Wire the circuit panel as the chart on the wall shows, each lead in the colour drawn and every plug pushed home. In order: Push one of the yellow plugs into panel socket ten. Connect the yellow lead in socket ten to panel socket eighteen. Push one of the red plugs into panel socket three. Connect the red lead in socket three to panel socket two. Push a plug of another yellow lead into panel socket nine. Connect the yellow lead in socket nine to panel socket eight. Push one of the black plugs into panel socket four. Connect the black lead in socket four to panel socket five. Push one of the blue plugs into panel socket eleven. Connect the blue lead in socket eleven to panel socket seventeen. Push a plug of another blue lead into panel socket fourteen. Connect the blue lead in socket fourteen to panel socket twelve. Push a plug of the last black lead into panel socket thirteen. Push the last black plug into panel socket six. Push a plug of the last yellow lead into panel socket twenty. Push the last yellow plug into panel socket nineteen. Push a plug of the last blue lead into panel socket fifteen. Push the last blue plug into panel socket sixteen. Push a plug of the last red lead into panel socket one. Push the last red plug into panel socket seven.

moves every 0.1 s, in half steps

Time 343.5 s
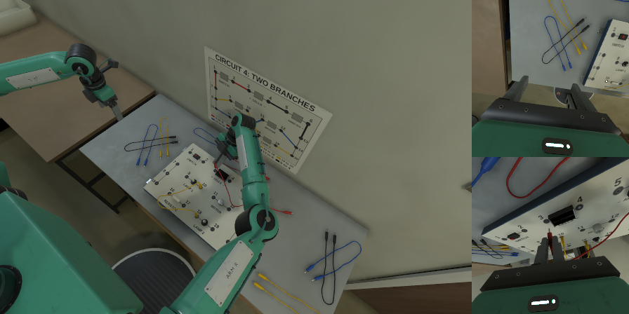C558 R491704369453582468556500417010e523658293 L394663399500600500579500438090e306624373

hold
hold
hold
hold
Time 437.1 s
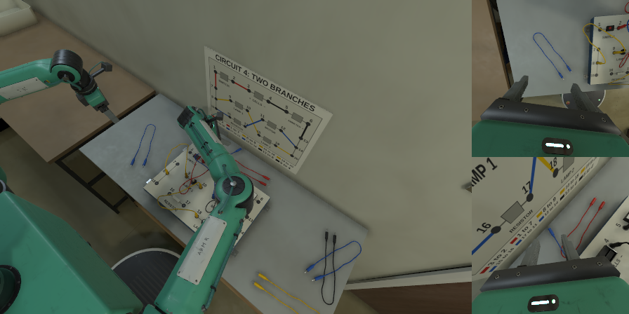C558 R503698398565575514521500402045e507640307 L394664398514598510561499420091e298632367

hold
hold
R512514500500492498480
R526532503502484496500
R536544505502474494500
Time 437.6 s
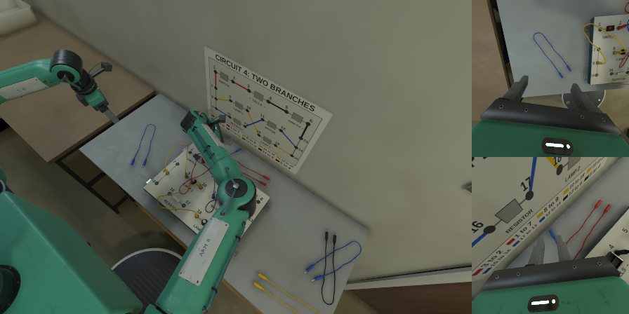C558 R506703399565573520528501404025e509641306 L393664398515598510561499420091e298632367

R536548505504468492500
R532546505504466492500
R526546505504466492500
R520548503502474492500
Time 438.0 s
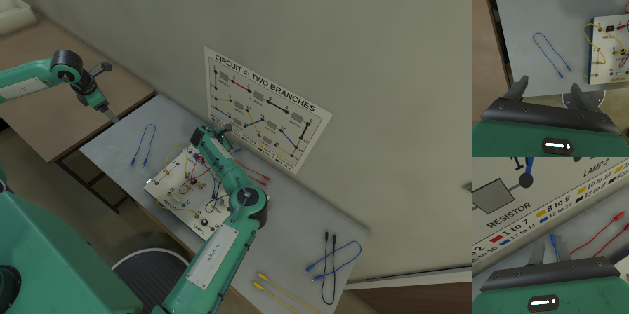C558 R513713400563568536550500413025e517645301 L394664398514598510561499420091e298632367

R518550501502482494500
R512542500502490496500
R508534498
R502524498
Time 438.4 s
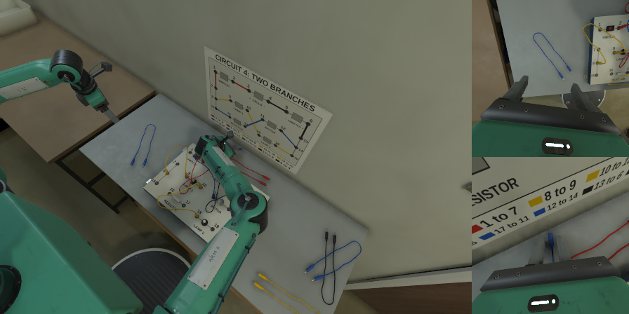C558 R515722401562567541555499417025e518650299 L394664398514598510561499420091e298632367

R500516498
R500506498
R500502498500500500475
hold
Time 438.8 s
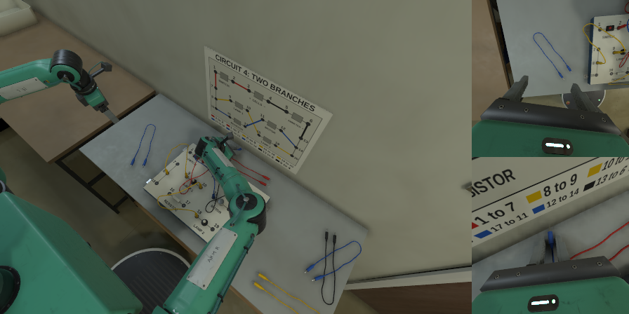C558 R515723401563566541555500417012e517652299 L393664398515598510561499420091e298632367

hold
hold
hold
hold
hold
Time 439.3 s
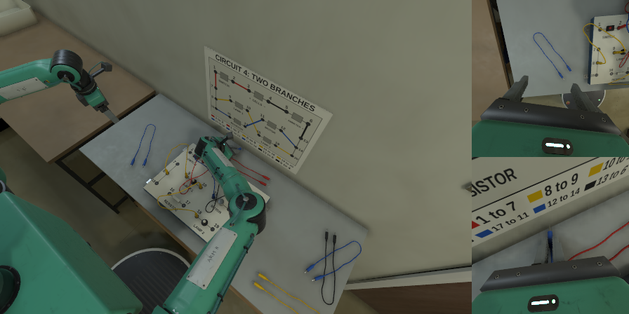C558 R515723401563566541555500417010e517652299 L393664398514598510561499420091e298632367

R496472488e508478500
R487442478500500502500e524458493
R475414465508502510500e543448481
R464408449515508522500
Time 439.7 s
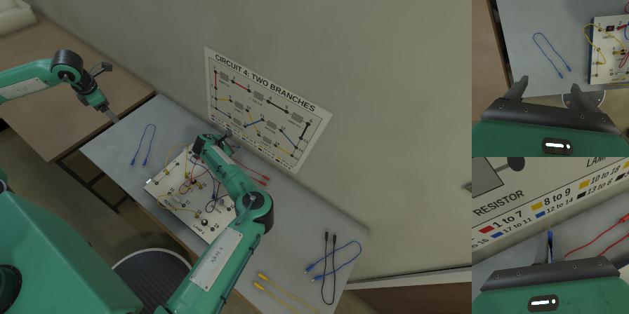C558 R512713397561567542555503417010e522645297 L394664398515598510561499420091e299632367

R460416441521514535500
R458430437523518543500
R456446433524520547500
R452456432522520549500
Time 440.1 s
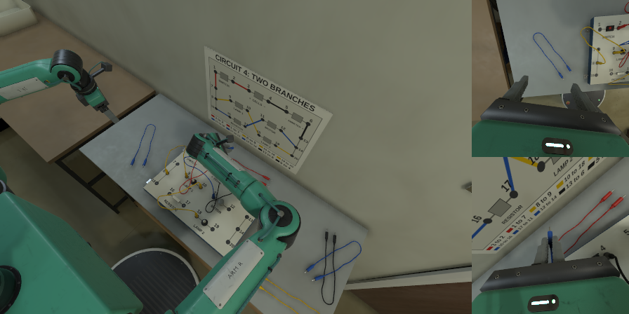C558 R503698385546575548541530414010e536641287 L394664398515598510561499420091e298632367

R450466428520522551500
R450470426518524551500e540526447
R447478424514524554500e536530447
R445482422512524554500
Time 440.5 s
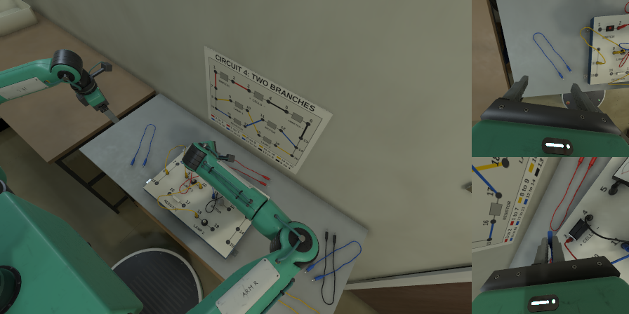C558 R492692370525581552511551415010e545646275 L394664398515598510561499420091e298632367

R441488418510524554500
R441490418508524554500
R443494420504524554500
R445498424500526554500
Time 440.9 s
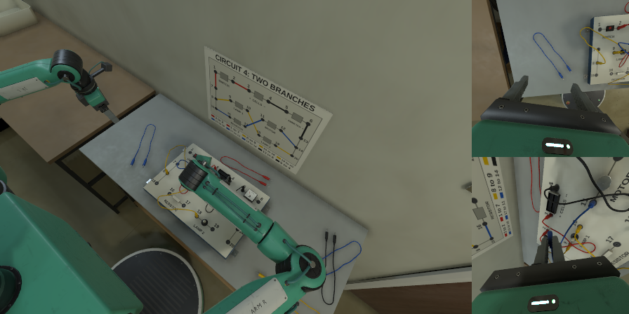C558 R481690353502584555476554419010e549657263 L394664398515598510561499420091e298633367

R448502428498526554500
R452506430496526556500
R456510433492524556500
R456514437490524556500
